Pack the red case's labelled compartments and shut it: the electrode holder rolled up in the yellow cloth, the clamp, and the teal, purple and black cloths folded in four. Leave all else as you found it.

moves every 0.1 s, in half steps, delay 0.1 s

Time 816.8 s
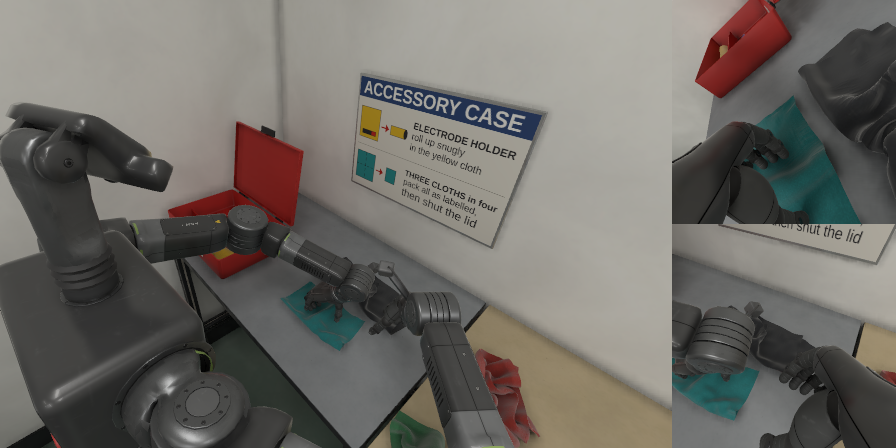C534 R531645372452586519557514581060t515509625i521584625m504584625r487585622l473587610e542607265 L501687415500600501575500434059t515488625i521417626m504412625r487413622l472411609e447617415

Lt501491498i500507499m500509499r500510500l500510500
L496504500t501496499m500507500r500509500l500508500
Lt500504501i500501500m500502501r500502500l500502500
Lt500511501i500494500m500495501r500494500l500493500
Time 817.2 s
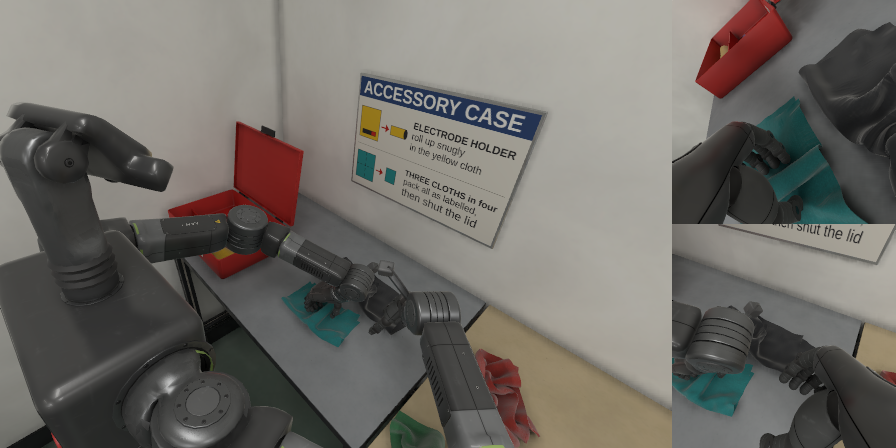C534 R531645372452586519557514581060t515509625i521584625m504584625r487585622l473587610e542607265 L500687415499600501575501434039t515477623i521424625m504421625r487423622l472422610e447618415

Lt500515501i500490500m500493500r500490500l500491500
Lt500516500i500490500m500492500l501494500
Lt500515500i500495500m500494500l501497500
Lt500513500m500498500l500498500
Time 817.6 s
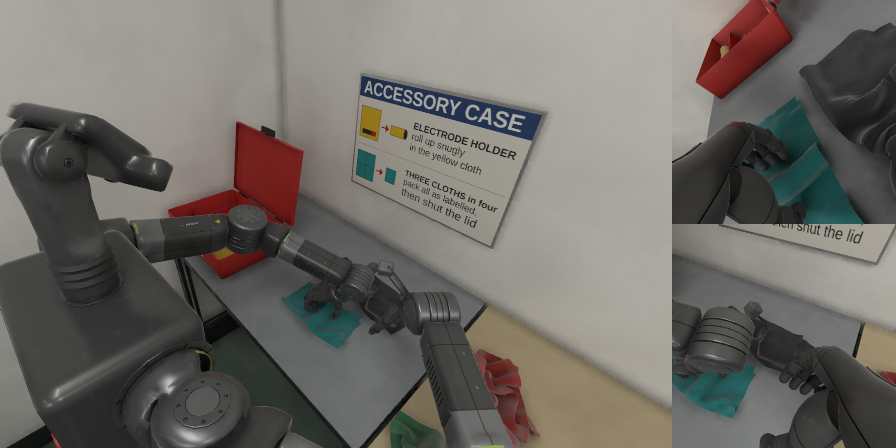C534 R531645372452586519557514581060t515509625i521584625m504584625r487585622l473587610e542607265 L500687415500600501575501434058t515487624i521414625m504414625r487414622l473413610e447618415

Lt500510500m500499500
Lt500505500i500502500m500501500r500501500l500502500
Lt500499500m500500501r500503500l500501500
L497504499t501489500i500505500m500502500r500505500l500505500
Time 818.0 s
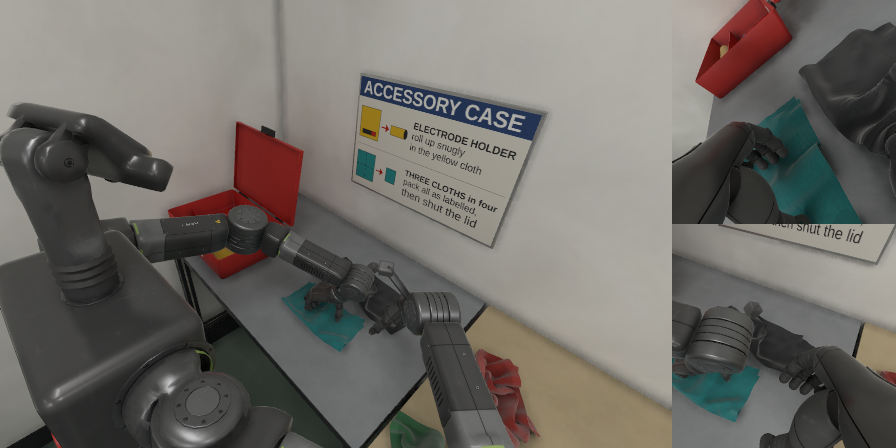C534 R531645372452586519557514581060t515509625i521584625m504584625r487585622l473587610e542607265 L500687415500600501575501434067t515496624i521414625m504414625r487414622l473413610e447618415

Lt501481499i500508500m500504500
Lt501476498i500510500m500506500r500503500
Lt501478498i500509500m500507500r500504500l500503500
L496504500t501487498i500508499m500507499r500507500l500506500
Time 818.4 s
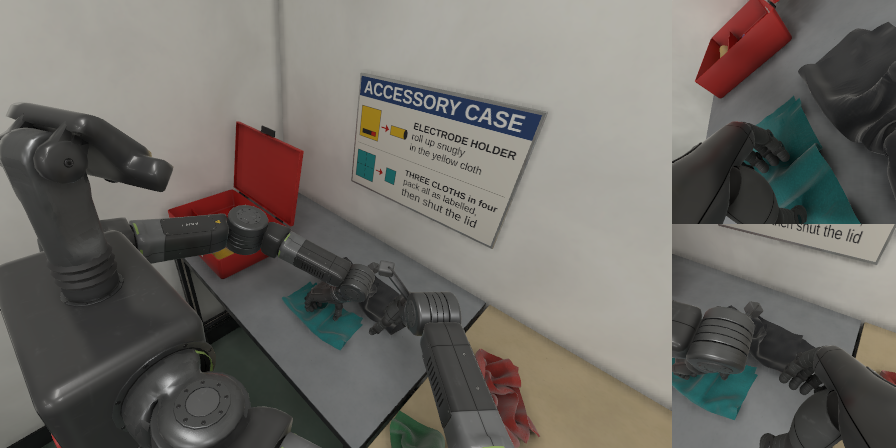C534 R532645372452586519557514581060t515509625i521584625m504584625r487585622l473587610e542607265 L501687415499600501575501434043t515478623i521422625m504418625r487419622l473417610e447618415

Lt500497500m500507500r500508500l500508500
Lt500502501r500507500l500507500
Lt499506501i500502500m500501500r500502500l500502500
Lt499511502i500497501m500498501r500496500l500496500
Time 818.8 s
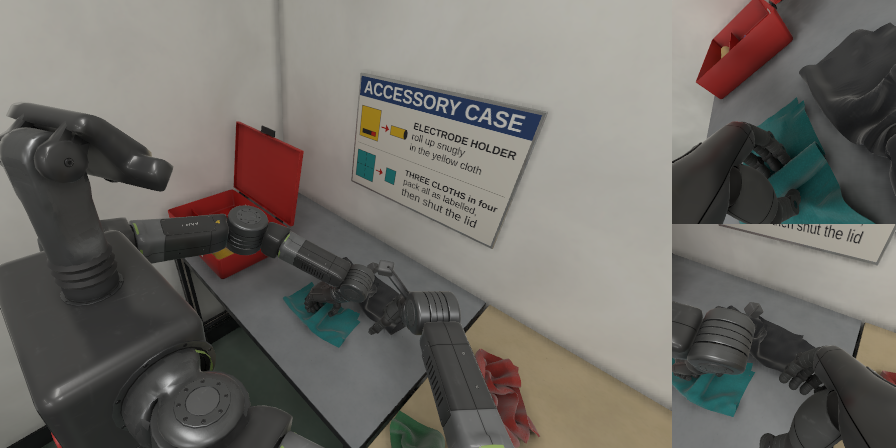C534 R531645372452586519557514581060t515509625i521584625m504584625r487585622l473587610e542607265 L500687415499600501575502434030t516470622i521427624m504424625r487428622l473426610e448618415

Lt499514502i500494501m500497501r500493500l500493500
Lt499514502i500494501m500497501r500494500
Lt500514501i500495500m500497500
Lt500513501i500496500m500497500
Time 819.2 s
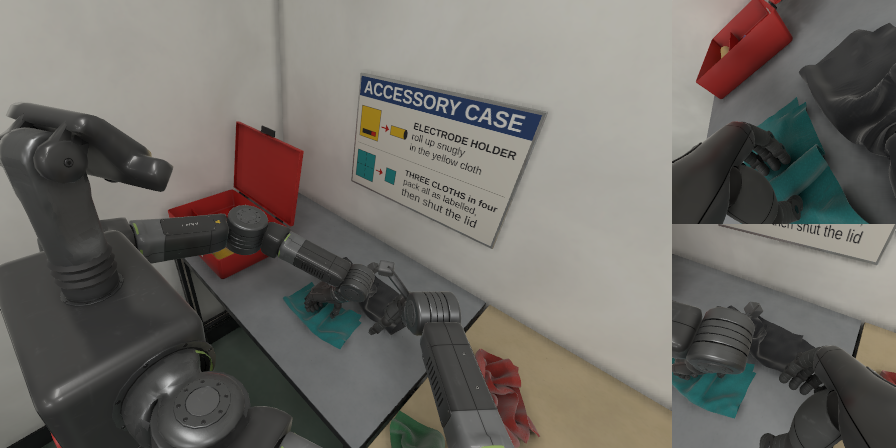C534 R531645372452586519557514581060t515509625i521584625m504584625r487585622l473587610e542607265 L500687415499600501575501434040t515478624i521423625m504423625r487422622l473420610e447618415

Lt500512501
Li500502500m500501500r500501500l500501500
Lt500502500i500501500m501500500r500503500
Lt501493500i500504500m500502500r500504500l500504500
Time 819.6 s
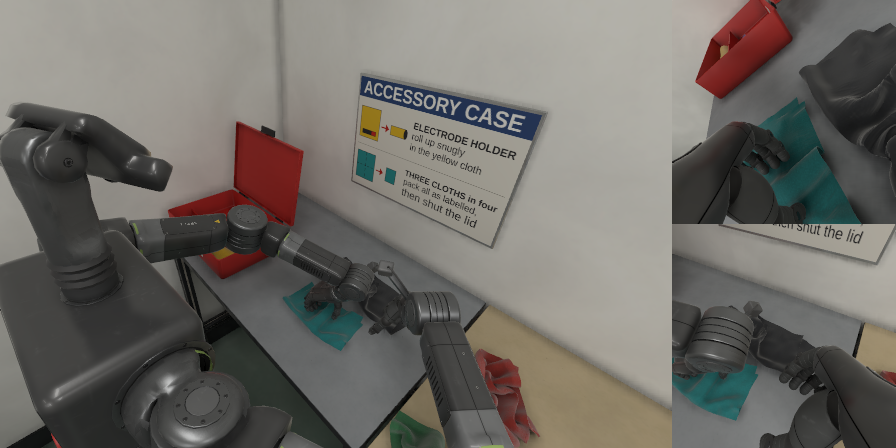C534 R531645372452586519557514581060t515509625i521584625m504584625r487585622l473587610e542607265 L500687415500600501575501434050t515485624i521420625m504420625r487421622l473419610e447618415

L498504497t501486498i500506499m500503499
Lt501483497i500507499m500504499r500502500
Lt501486498m500504500r500503500l500503500
Lt500495499r500504500l500504500
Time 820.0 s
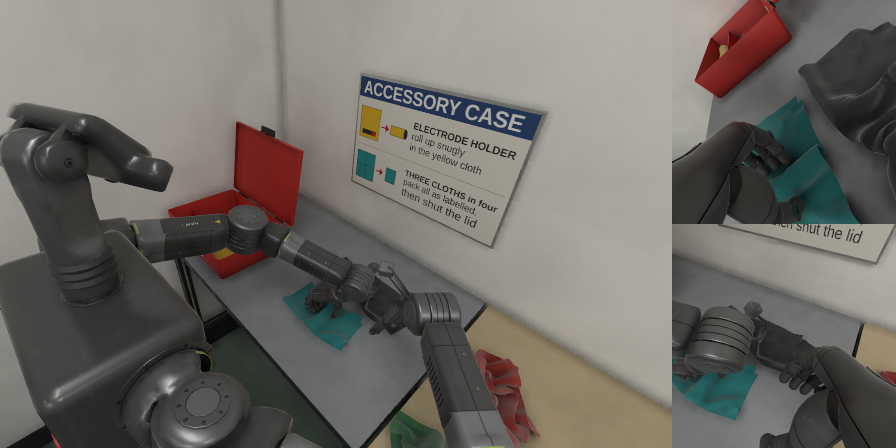C534 R532645372452586519557514581060t515509625i521584625m504584625r487585622l473587610e542607265 L501687415500600501575501434032t516472623i521426625m504424624r487425622l472423610e447618415

Lt500502501m500502500r500504500l500504500
Lm500502500r500504500l500504500
Lt500504502i500500501
Lt500504501
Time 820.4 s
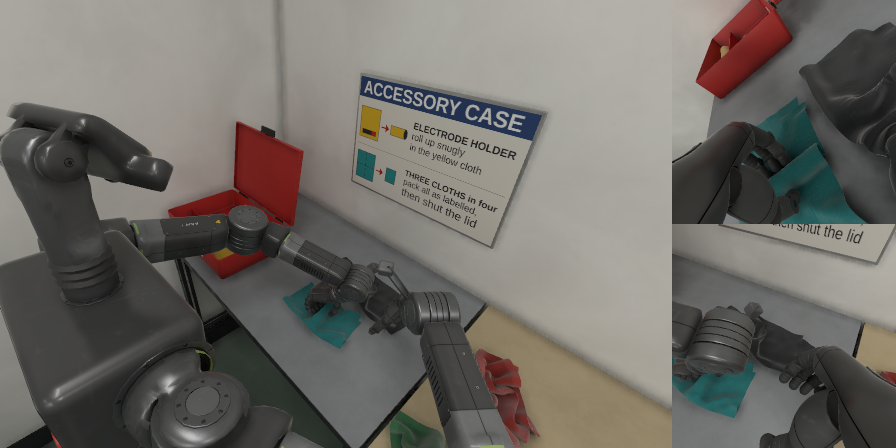C534 R531645372452586519557514581060t515509625i521584625m504584625r487585622l473587610e542607265 L500687415499600501575501434028t516470623i521427624m504426624r487430622l472428610e448618415

Lm500501501r500501500
Lt500504501
Lt499504501i500501500r500499500l500499500
Lt499505501m500501500r500498500l500498500
L499500498t499503501r500499500l500500499
Lt500502500r500502500l500502500
Lt500494499i500504500m500502500r500503500l500503500
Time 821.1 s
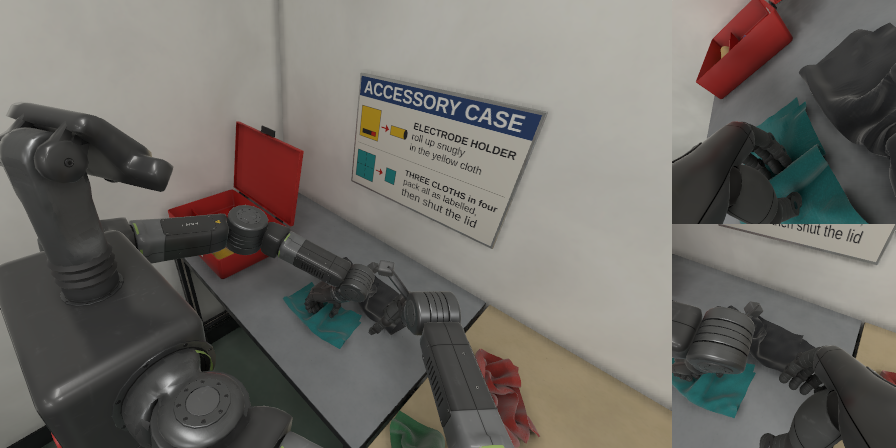C534 R531645372452586519557514581060t515509625i521584625m504584625r487585622l473587610e542607265 L501687415499600501575501434030t515473624i521428625m504428625r487430622l472429609e448618415

L496502498t501488497i500507499m500503499
Lt501486496i500508498m500504499
Lt502484495i500510498m500506499r500502500l500502500
Lt501490497i500508498r500502500
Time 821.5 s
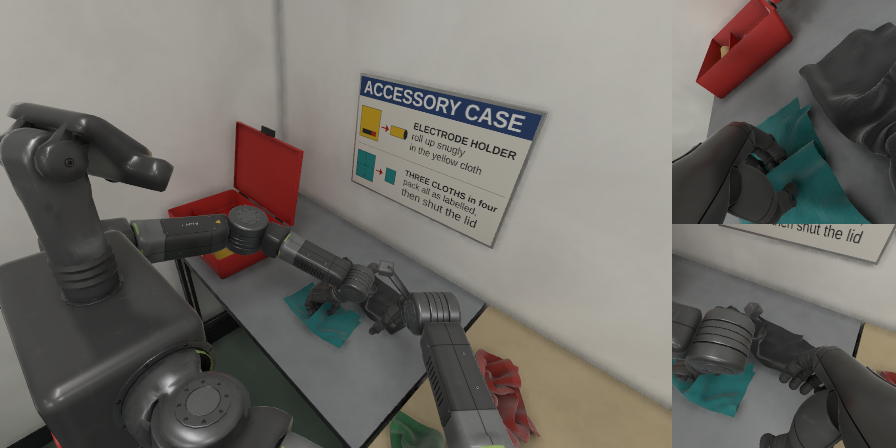C534 R531645372452586519557514581060t515509625i521584625m504584625r487585622l473587610e542607265 L500687415499600501575501434010t516459620i521436624m504432624r487433622l472431609e447618415

Lt500495499i500504499r500503500l500503500
Lt499502501i500501500m500502500r500503500l500503500
L498500501t499505503i500499501m500500501r500503500l500503500
Lt499507503i500498501
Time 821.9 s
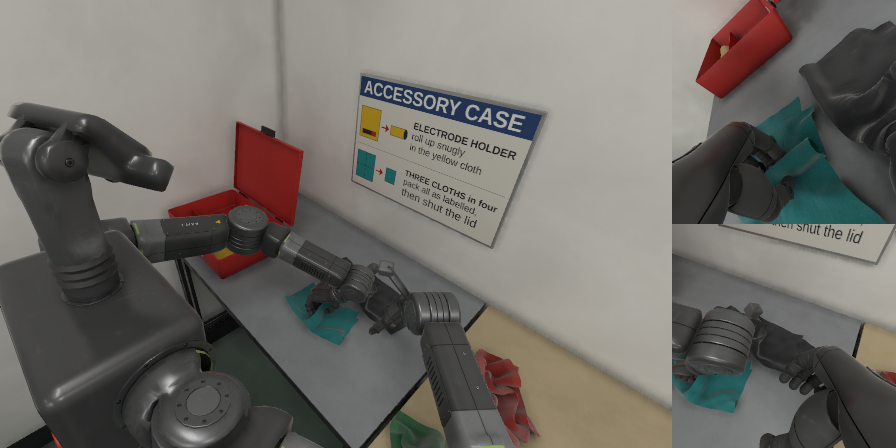C534 R531645372452586519557514581060t515509625i521584625m504584625r487585622l473587610e542607265 L500687415499600501575501434005t516457620i521439623m504435624r487436622l472435610e447618415

L497502499t499507503r500502500l500502500
Lt500505502i500498501r500502500l500502500
Lt500504501i500498501r500501500
L498500501t500507502i500496502m500498501r500499500l500498500
Lt500505501i500496501r500500499l500499500
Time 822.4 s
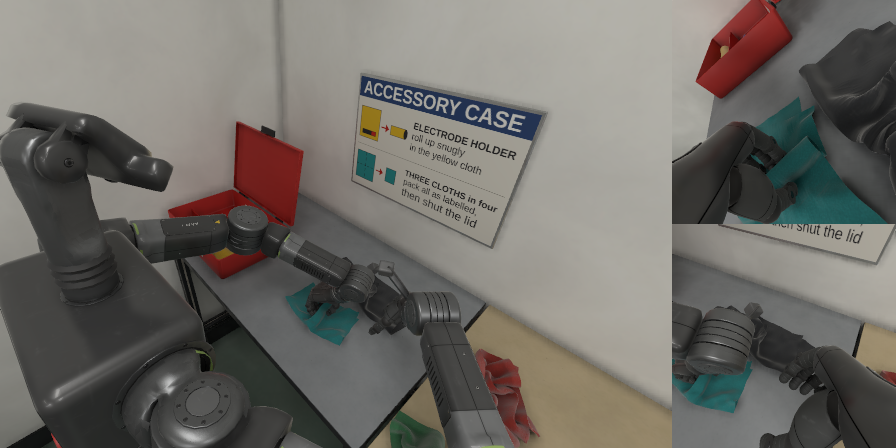C534 R531645372452586519557514581060t515509625i521584625m504584625r487585622l473587610e542607265 L500687415499600501575501434010t515462623i521438624m504435624r487438622l472437609e448618415

L497502499t500499500i500499500m500500501r500501500l501500500
L497502499t501492498i500502499m500502499
Lt501490497i500504499l500501500
Lt501486495i500507498m500504499
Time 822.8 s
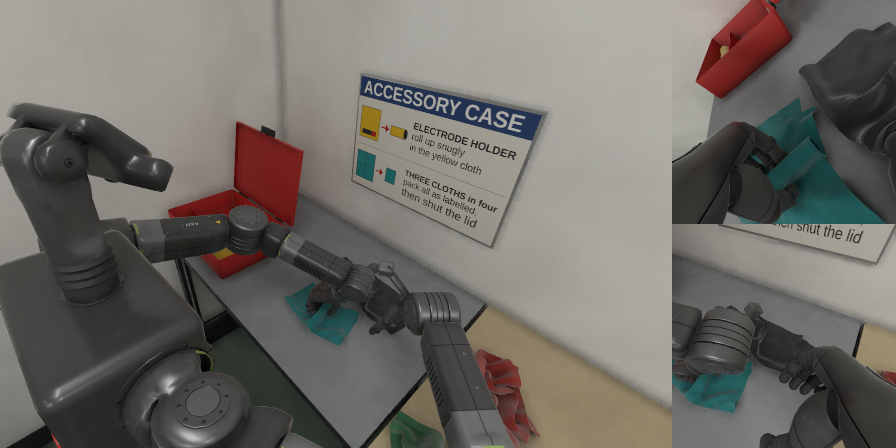C534 R531645372452586519557514581060t515509625i521584625m504584625r487585622l473587610e542607265 L501687415499600501575501434011t516463623i521437624m504435625r487439622l473436609e448618415

Lt501487495i500507498m500504499
Li500506498l500501500
Lt501490496i500507498m500503499r500501500
Ll500502500
Lm500503499r500501500
Lt501490496i499508498r500501500
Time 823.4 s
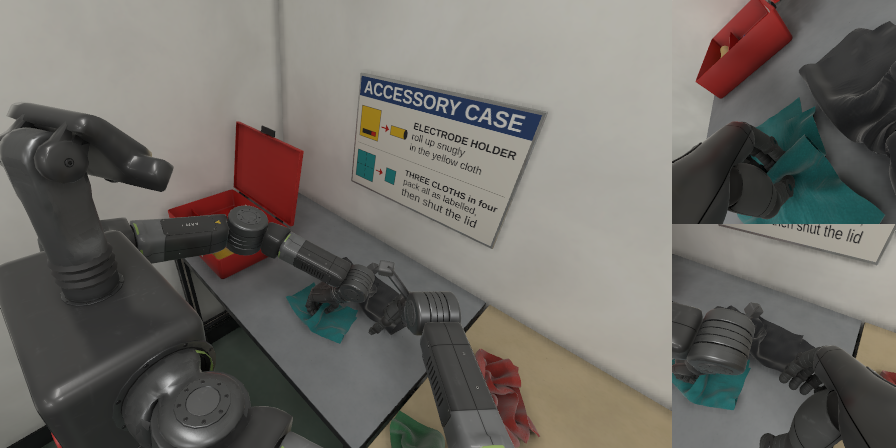C534 R531645372452586519557514581060t515509625i521584625m504584625r487585622l473587610e542607265 L500687415499600501575501434000t516454621i521440624m504438624r488440622l472438610e448618415

Lr500501500
Lm500503500
L497502499t501489495i500509497m500504499r500501500l500501500
hold
Lr500501500
hold
L498500501
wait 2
L497498499
L497494499
L497490499e498504501
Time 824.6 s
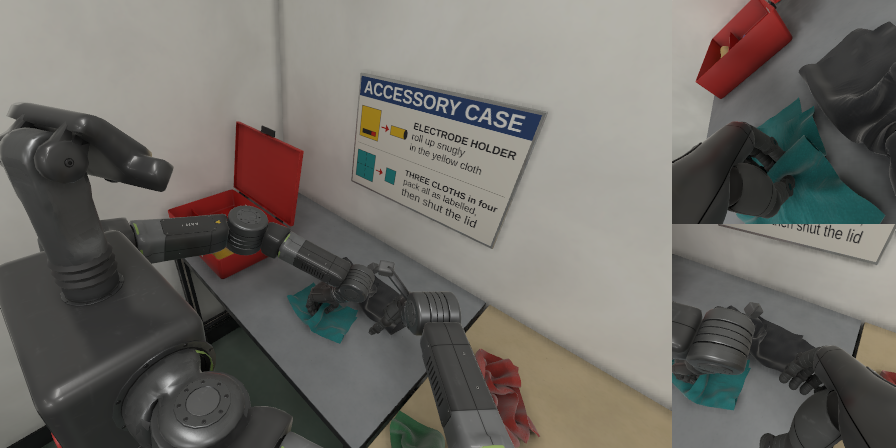C534 R531645372452586519557514581060t515509625i521584625m504584625r487585622l473587610e542607265 L500687415499600501575501434000t516454621i521440624m504439624r488442622l472440609e447618415

L497482499e497506502
L497478499e498502504
L498472501
L498472501
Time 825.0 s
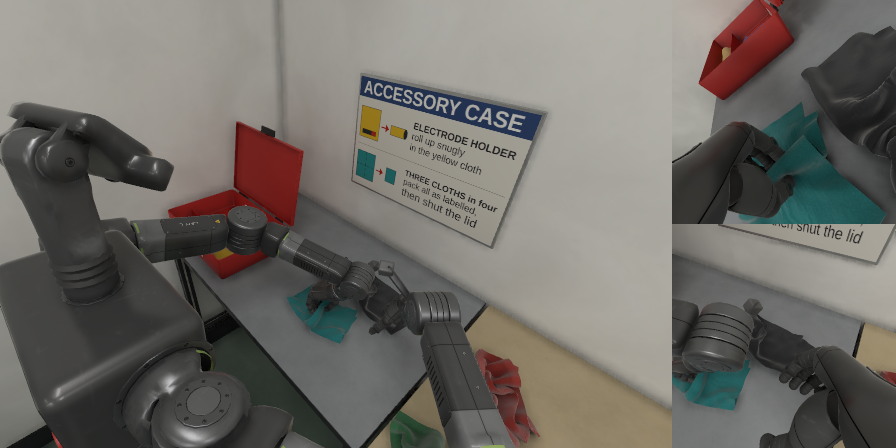C534 R531645372452586519557514581060t515509625i521584625m504584625r487585622l473587610e542607265 L500684415499600501575501434000t516454621i521440624m504440624r488442622l472440609e447618416

L498472501
L497478499
L497486499
hold
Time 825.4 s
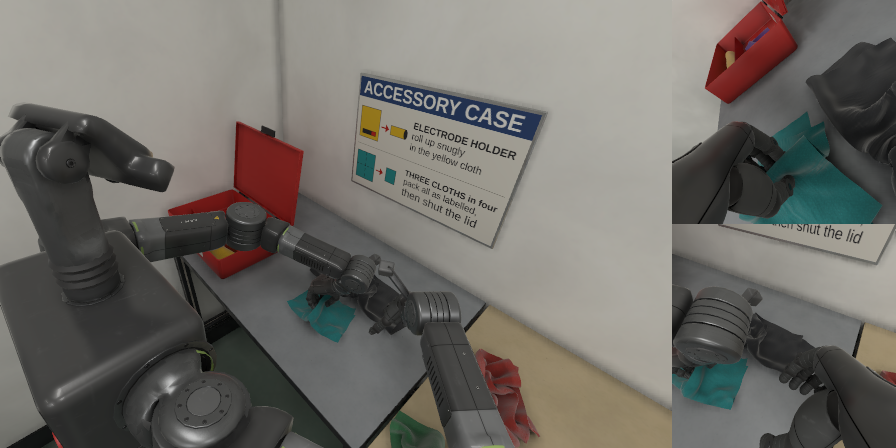C534 R532645372452586519557514581060t515509625i521584625m504584625r487585622l473587610e542607265 L501679415499600501575501434000t516454621i521440624m504440624r488442622l472440609e447616417

hold
hold
hold
L496498500
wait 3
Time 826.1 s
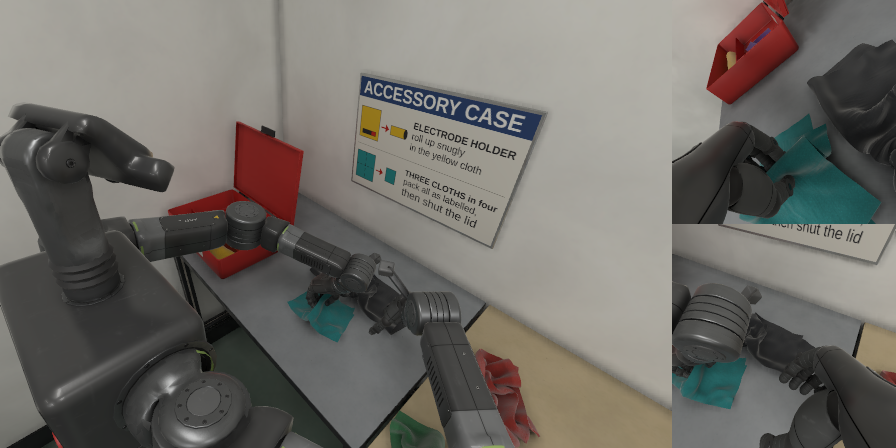C534 R532645372452586519557514581060t515509625i521584625m504584625r487585622l473587610e542607265 L500679415499600501575501434000t516454621i521440624m504440624r488442622l472440609e446616417

L497488499
L497476499500502500500
L496464500500504500500e497472507
L496456500499504498500e496460509
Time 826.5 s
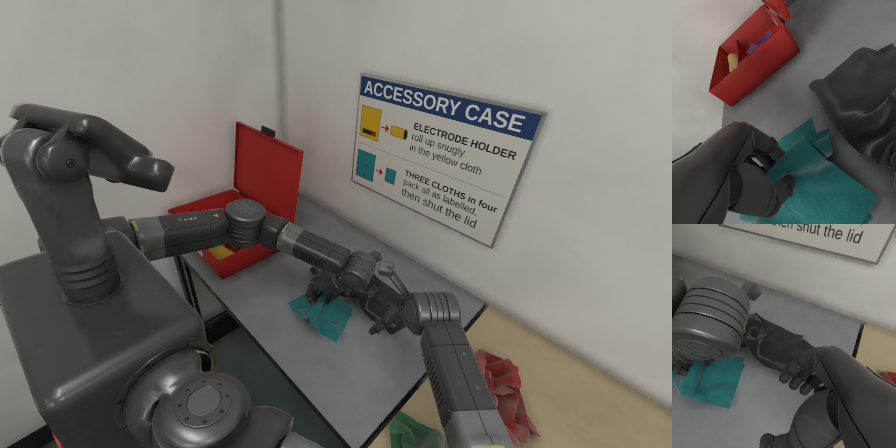C534 R532645372452586519557514581060t515509625i521584625m504584625r487585622l473587610e542607265 L500676415499600501574501433000t516454621i521440624m504440624r488442622l472440609e446615418

L497448502499504498500e496454509
L497446502500504500500e497452507
L497442502500504500500e499450505
L495444503498506501500e496450505
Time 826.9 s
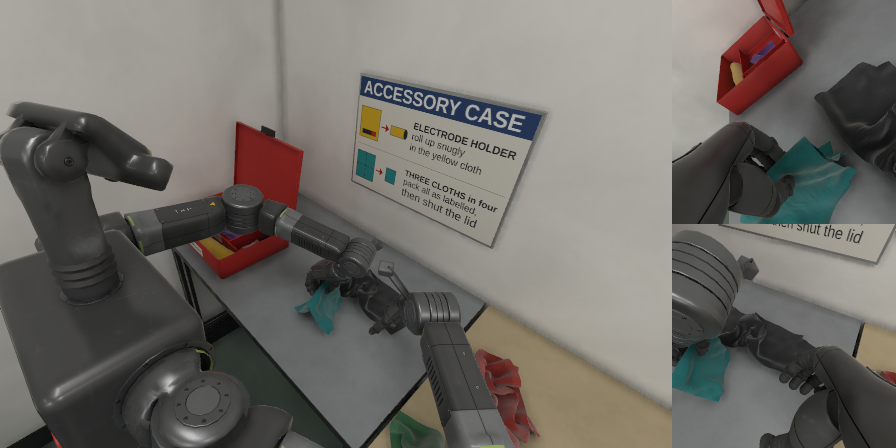C534 R531645372452586519557514581060t515509625i521584625m504584625r487585622l473587610e542606265 L500666415500600501572501431000t516454621i521440624m504440624r488442622l472440609e446606420

L493450504498512501500
L491456508500516500500
L487464510499522498500
L487468513499526498500e481464519
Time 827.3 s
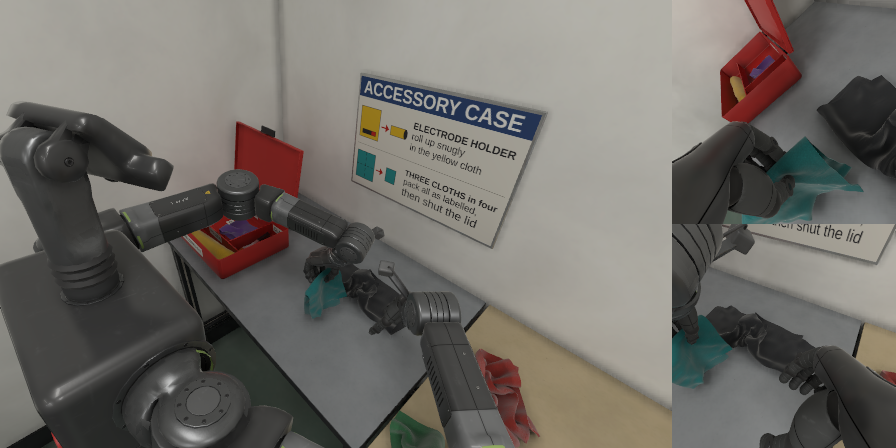C534 R532645372452586519557514581060t515509625i521584625m504584625r487585622l473587610e542606265 L499655417500600500564500423000t516454621i521440624m504440624r488442622l472440609e442596423

L487472513500528500500e479448512
L487470513500528500500e480446510
L487468513500526500500e476446510
L484474512500526500500e473462514
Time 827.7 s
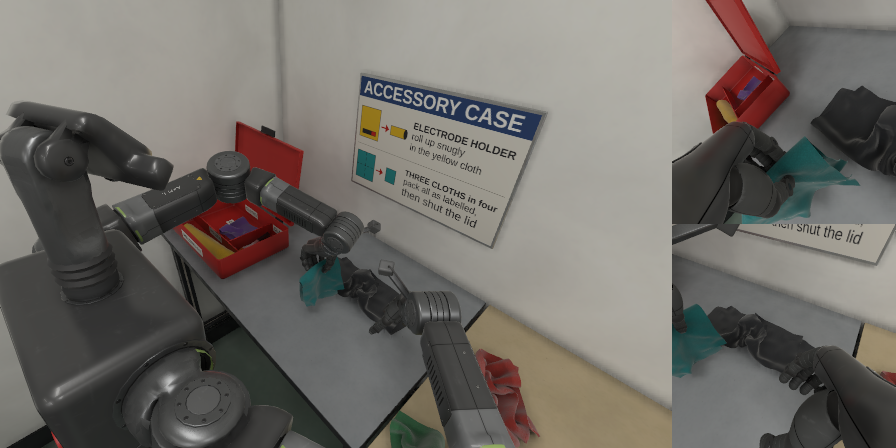C534 R531645372452586519557514581060t515509625i521584625m504584625r487585622l473587610e542607265 L496650419500600500547500412000t516454621i521440624m504440624r488442622l472440609e438585426

L485474514500528500500e473472517
L487478513500528500500e471478518
L488480512500528500500e471482518
L487486510500526500500e471486518
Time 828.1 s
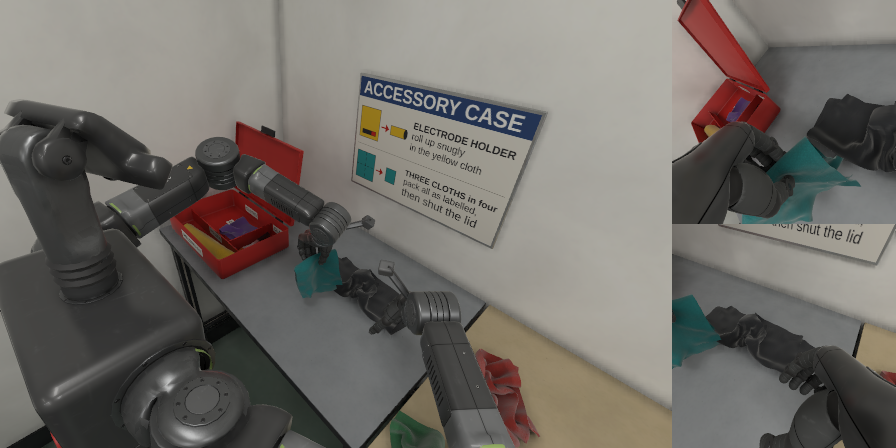C534 R531645372452586519557514581060t515509625i521584625m504584625r487585622l473587610e542606265 L494645422500600500529500404000t516454621i521440624m504440624r488442622l472440609e431580430

L487488510500528500500e471488518
L486490508500528500500e469490519
L486492508500528500500e472488515
L486490508500526500500
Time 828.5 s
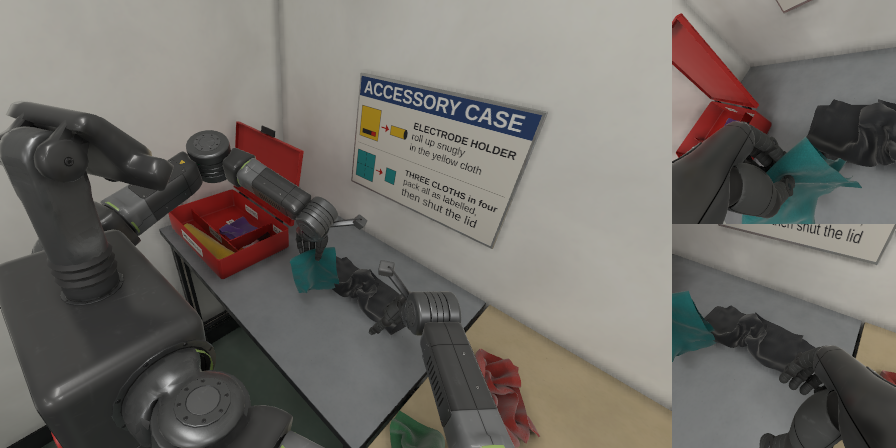C534 R531645372452586519557514581060t515509625i521584625m504584625r487585622l473587610e542606265 L492644424500600500511500401000t516454621i521440624m504440624r488442622l472440609e427578433

L487492510500528500500
L487490510499528498500
L486492508499528498500
L486490508500528500500
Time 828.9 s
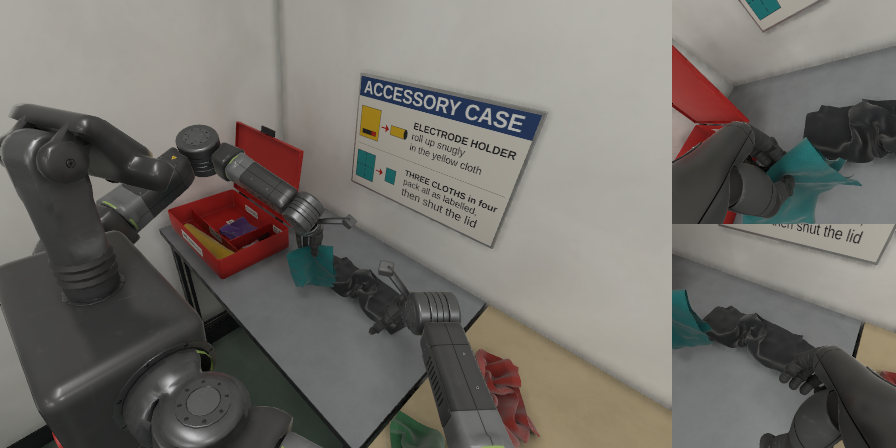C534 R531645372452586519557514581060t515509625i521584625m504584625r487585622l473587610e542607265 L490642426500600500489500401000t516454621i521440624m504440624r488442622l472440609e418576437

L487490510500526500500
L487490510500526500500
L486492508500528500500e463510520
L486492508500528500500e462508518
